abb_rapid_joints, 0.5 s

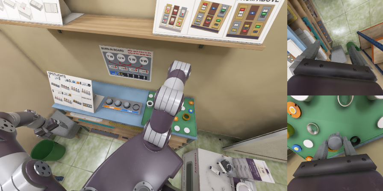R joints 67 29 46 73 -1 32 9, 222 -571 79, -1 0 -100, 97 25 -1, 49. L joints 5 52 1 86 0 41 -5, 536 228 130, 0 0 -100, 0 100 0, 94. Torso joints 744. Base. Head -42 53. Camera -2 -52 812, 45 -41 -80, -67 -74 0
T_ROB_R: MoveAbsJ [67.0,28.7,46.4,72.6,-0.6,32.1,9.3], vmax, fine, tool0;
T_ROB_R: g_MoveTo 48.9;
T_ROB_L: MoveAbsJ [4.9,51.6,1.2,85.9,-0.1,41.4,-4.8], vmax, fine, tool0;
T_ROB_L: g_MoveTo 94.0;
Set_torso [743.7];
Set_base [0.0,0.0,0.0];
Set_head [-42.3,52.8];

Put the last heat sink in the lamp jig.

T_ROB_R: MoveAbsJ [47.4,18.5,52.7,84.8,-0.1,24.0,46.0], vmax, fine, tool0;
T_ROB_R: g_MoveTo 40.7;
T_ROB_L: MoveAbsJ [4.8,51.5,1.2,86.0,-0.1,41.3,-4.8], vmax, fine, tool0;
Set_base [0.1,0.0,0.0];
Set_head [-42.1,52.7];
